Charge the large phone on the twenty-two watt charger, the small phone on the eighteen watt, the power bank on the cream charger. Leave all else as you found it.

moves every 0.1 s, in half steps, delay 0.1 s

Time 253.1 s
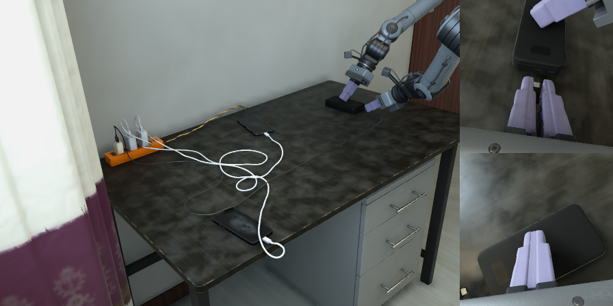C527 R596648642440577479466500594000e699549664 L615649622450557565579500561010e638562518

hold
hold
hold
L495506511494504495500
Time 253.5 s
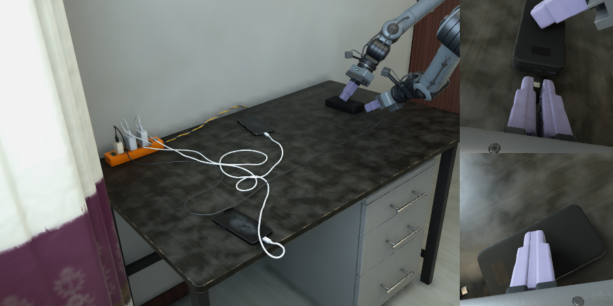C527 R597648642440577479466500594000e700549664 L615650622450557565579500561010e638562518

L488512524487510489500
L488510521489510491500
L496506508493506493500
L501504502
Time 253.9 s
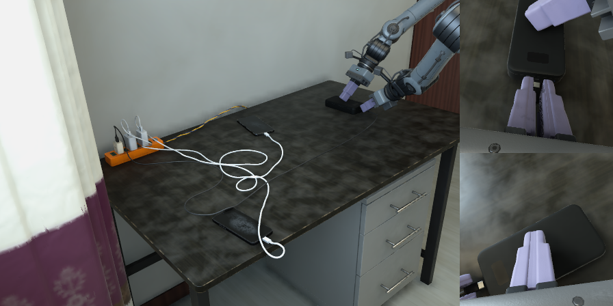C527 R597648642440577478466500594000e700549664 L612651627456564563582500557010e636560521

L501502502
L502500499
L499502496
L498502494
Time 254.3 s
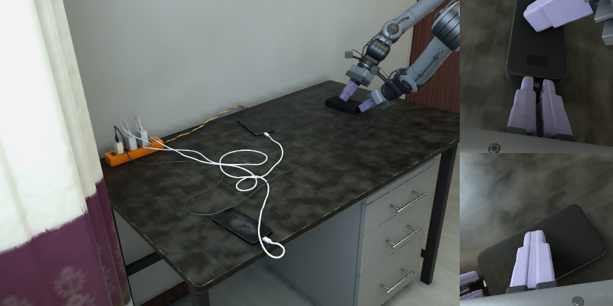C527 R597648642439577479466500594000e700549664 L612651627458565563583499556010e636560522

L497502492
L498502494498496501500
L500502497498492501500
L500502500500490500500
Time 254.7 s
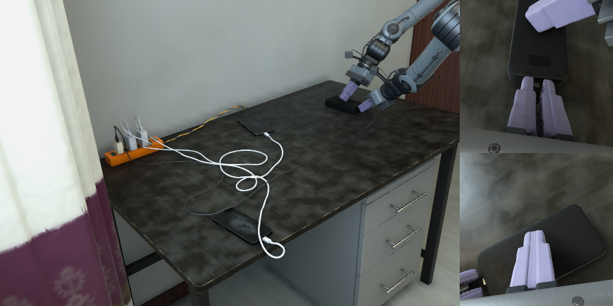C527 R597648642439577479466500594000e700549664 L611651627457565563582499557010e635560522

L500502500500490500500
L501502502
L501502504
L501502504500498500500
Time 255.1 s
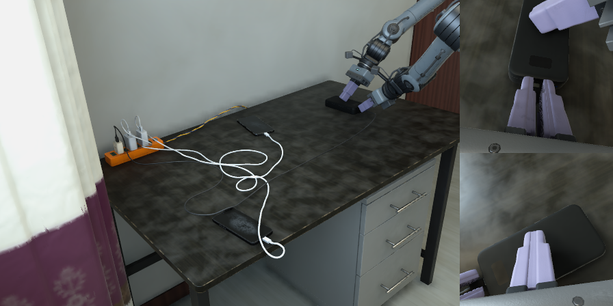C527 R597648642439577479466500594000e700549664 L611651628453565560579500562010e638560524

hold
hold
R523538494 L496500508503500500500
R526540491 L492498513504500502500
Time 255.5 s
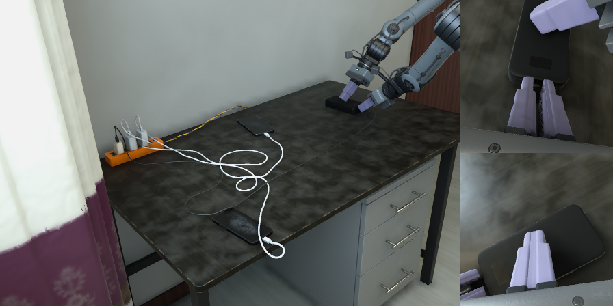C527 R597648642439577479466499594000e700549664 L611651628453565559578500562010e638560524

R529542489 L489496515
R531544485 L487494517504500502500
R533546481 L484492522505500504500
R536550479 L482490523
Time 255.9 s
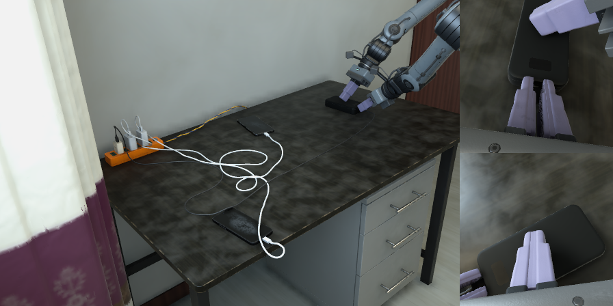C527 R596648643438576480467498594000e700550664 L611652628453565560578500562010e639560525

R542552472 L482490520505498504500
R548554461
R547556459
hold
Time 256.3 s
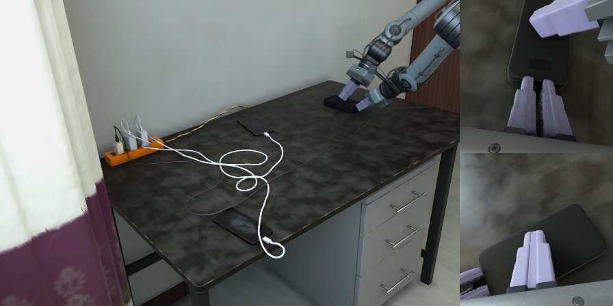C527 R596648644436575482469496595000e701550664 L609651630453565560579500562010e639560526

hold
R540552466 L495494506504498502500
R538548470 L500498500503498500500
R533544474 L505500496500500500500
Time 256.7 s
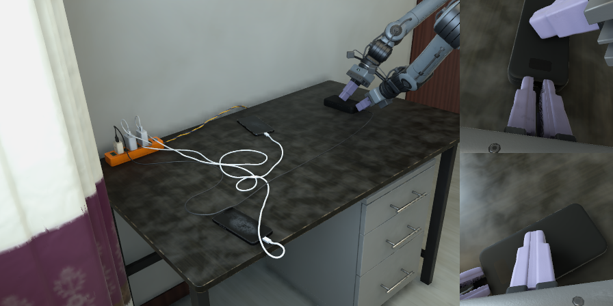C527 R596648644437575482468496595000e701550664 L609652630453565560579499562010e639560526

R529540479 L508500494
R526538481
R524536485 L510502493
R522534486
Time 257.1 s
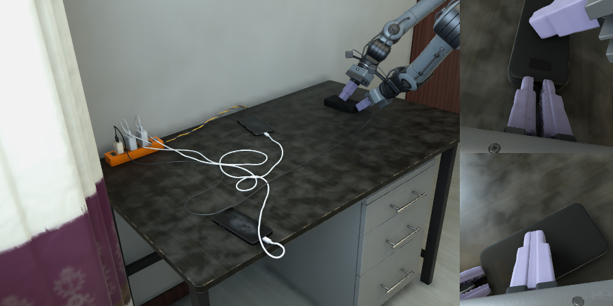C527 R596648644438576481467498594000e700550664 L609651630453565560579500562010e639560526

hold
hold
R515522489499498496500 L506502495
R508510494500498497500 L505502496
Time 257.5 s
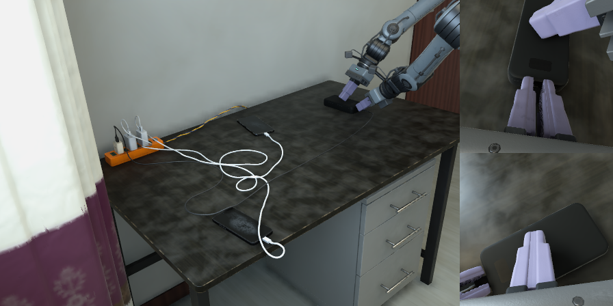C527 R596648644439577480467498594000e700549664 L609652630453565560579500562010e639560527

R500492500500500497500
R491478509499500498500
R474478526 L507502490
R465492540500500497500 L513502483
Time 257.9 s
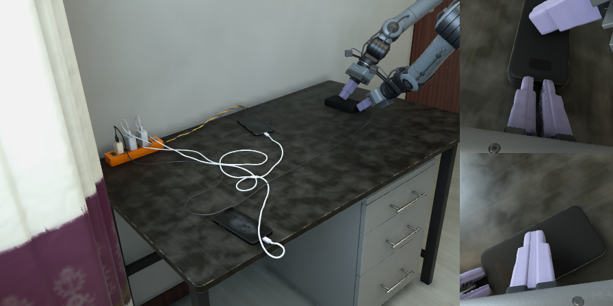C527 R596646644439577480467499594000e700548665 L610652630453564560579500562010e639560527

R460500541 L516502478
R462502542499498496500 L513502481
R466510539 L507502490
R472516533500500497500 L503502498
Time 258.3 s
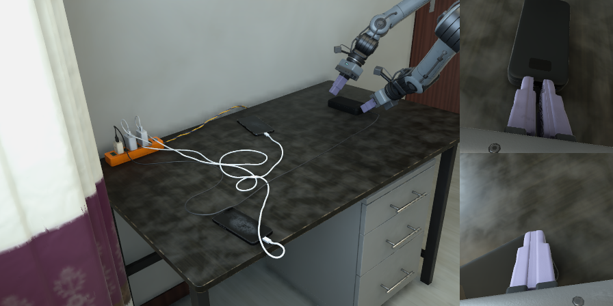C527 R587645655441578479466500594000e687545660 L613652626453564560579500562010e637561522

R487528517
R496532505
R502528499
R500518500
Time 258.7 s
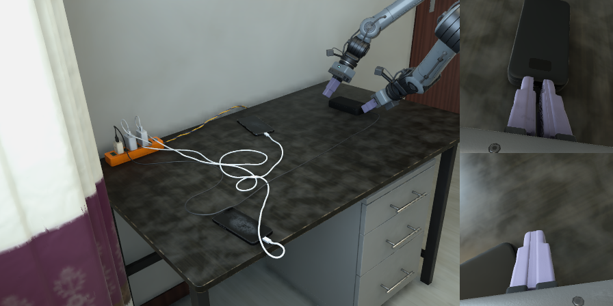C527 R584651658442579479466500594000e679547653 L613652626453564560579500562010e637561522

hold
hold
hold
R503502500 L498500504
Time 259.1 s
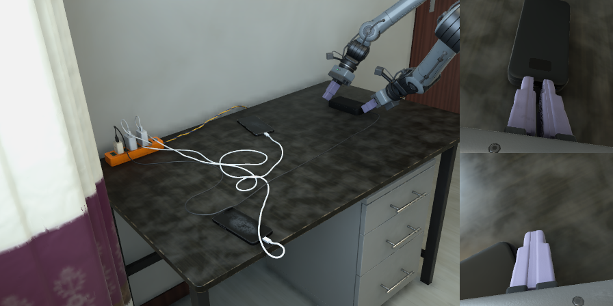C527 R584652658442579479466500594000e678547651 L613652626453564560579500562010e637561522

R503504498 L496500508
R506506491 L492498513
R508506484499498498500 L489494513501500502500
R512510482 L488492511504500502500
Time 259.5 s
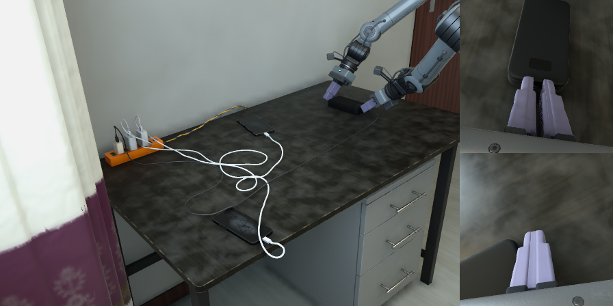C527 R584653657442579480466499594000e679547652 L613651627453565560579500561010e638560523

R513514473496498498500 L484490516
R517516468 L480488520505498504500
R520518463495496496500 L478486524
R519520462494496495500
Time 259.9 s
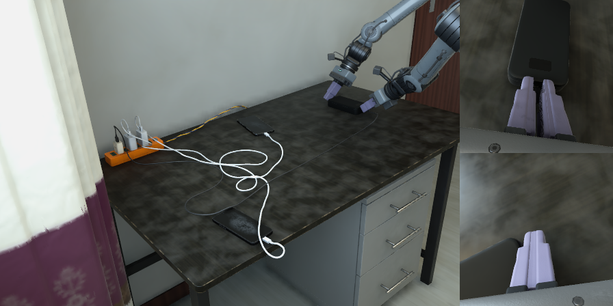C527 R585652657441579480467499594000e680548652 L613652627454565560579500561010e638560523

L478484524508498504500
hold
hold
R512510482496498498500 L491492511504498502510
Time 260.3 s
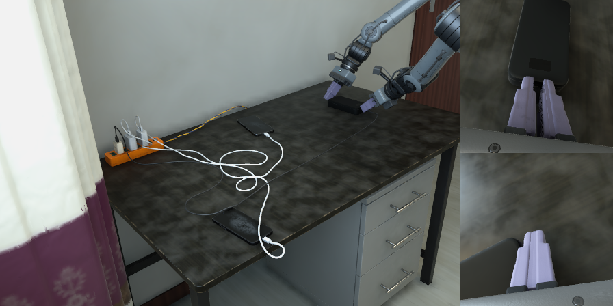C527 R585652657441579480466499594000e680548652 L613651627454565560579500561010e637560523

R503504498500500500500 L503500500502500499507
R501502502 L503502498
L505504496501500502500
L503502498504500505500
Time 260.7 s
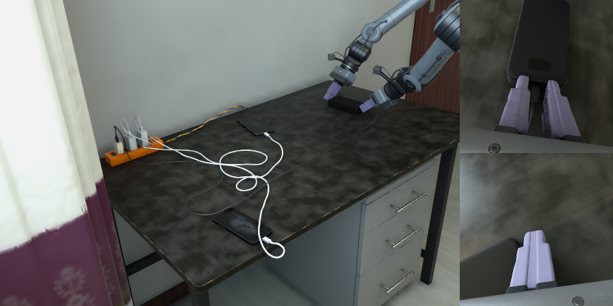C527 R585653657441579480466498594000e680548652 L613651627454565560579499561017e637560523

L502498499509500506500
L500498497510500507500
L500498497509500509500
L503498500506500505500
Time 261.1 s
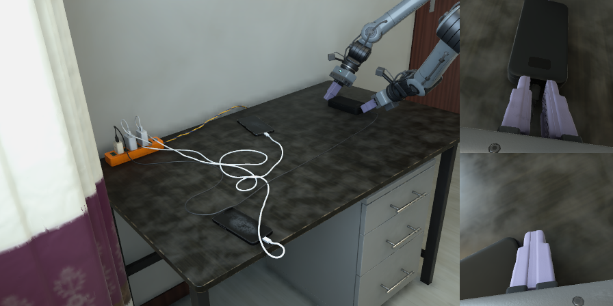C527 R585653657441579480466499594000e680548652 L613651626451560564579500561017e640562522

hold
hold
hold
R501500502 L498500501500500500483
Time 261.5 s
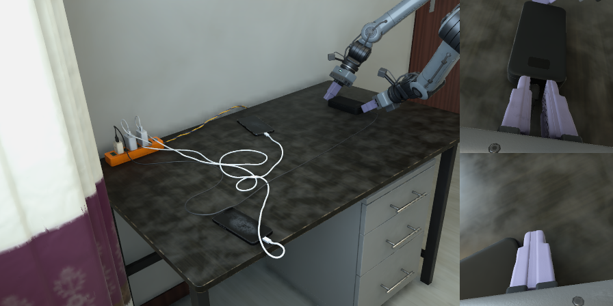C527 R585653657441579480466499594000e680548652 L614651626450557565579500561017e640562523

R503502500 L496500501
hold
hold
hold
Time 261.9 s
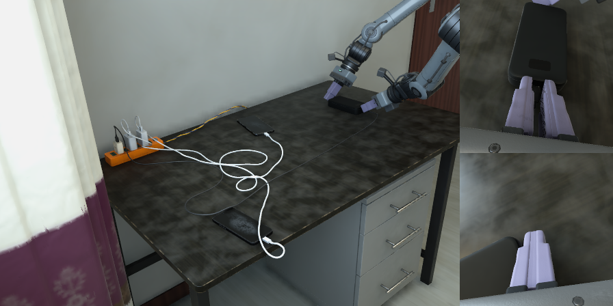C527 R585653657441579480466499594000e680548652 L613651627450557565579500561010e640562523

L500500500
R505504494 L496498505501500502500
R508508487499500498500 L491494509
R510510480 L488492514504498502500
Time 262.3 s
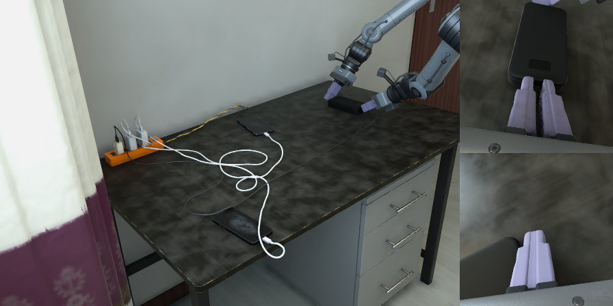C527 R585653657441578481467498594000e680548653 L613651627450557565579500561010e640562523

R514514475498498497500 L483490517
R516516471 L482486520505498504500
R518518467495496496500 L479486522
L480484524508500504500
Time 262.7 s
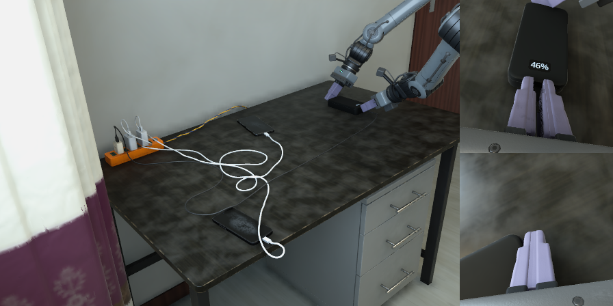C527 R586653657441579481467498594000e681548653 L613651627450558564579500562010e640561524

hold
hold
R512514476496498498500 L484488516507498503500
R509510486499498498500 L488492511504500502500
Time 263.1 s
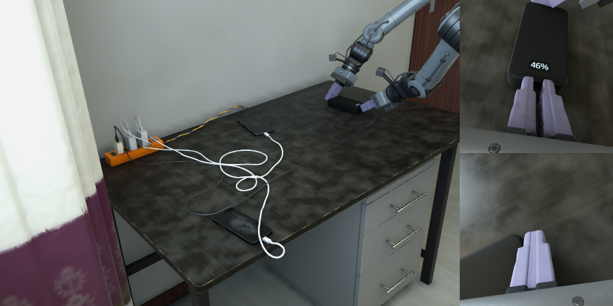C527 R586653657441578481466498594000e681548653 L613651627450558564579500561010e640561523

R507506493499500498500 L492498506501500502500
R503504498 L497500502501500502500
R502504499499500498500 L498500501
R502504499 L502500499
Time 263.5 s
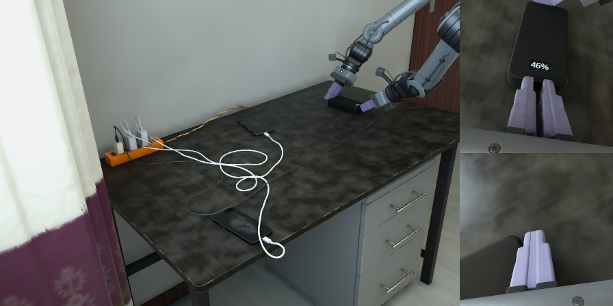C527 R585653657441578481466498594000e680548653 L612651627450558564579500561010e640561523

hold
R503504498
hold
hold
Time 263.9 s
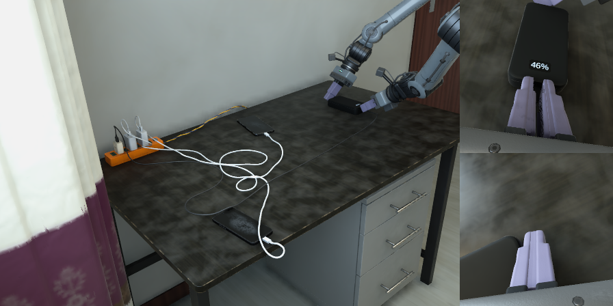C527 R585653658441579481466498594000e680548653 L612651627450558564579500561010e640561523

R502482499500500500540 L499500498500500500530
R504458499
R516434501 L498500501
R530420501
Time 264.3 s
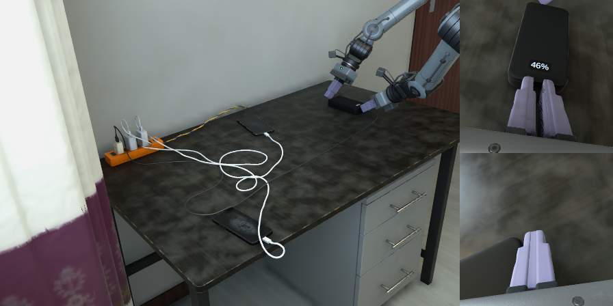C527 R585649657441579481466498594003e684546658 L612651626450558564579500561013e640561523

R545414497e583470568
R554416493 L504498499
R557414494 L507482493
R553418494 L508460487
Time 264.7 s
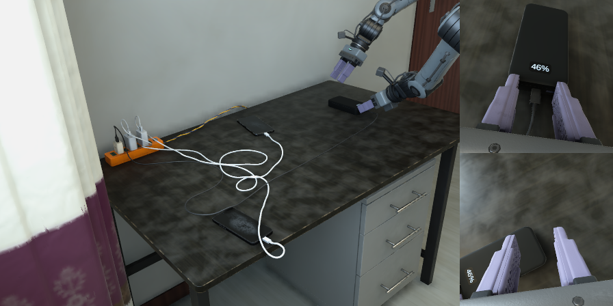C527 R596628657441579481467497594040e706537676 L613650627450558564579500561040e638561521

R540432494 L512434479
R530452493 L517414473
R518472494 L521406470
R509488499 L520410473
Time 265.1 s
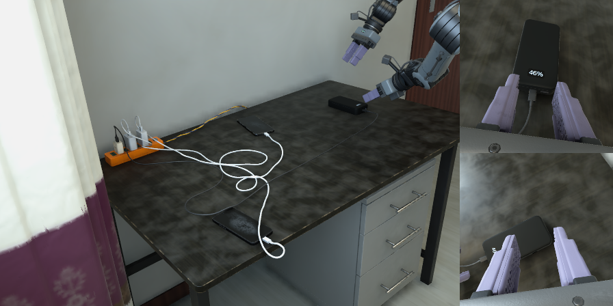C527 R604615656441579481466497594040e714531681 L616637622450558564579500561040e629558512

R503496500 L516426478
L511446485500500500500
L507468493
R500500500 L502484496
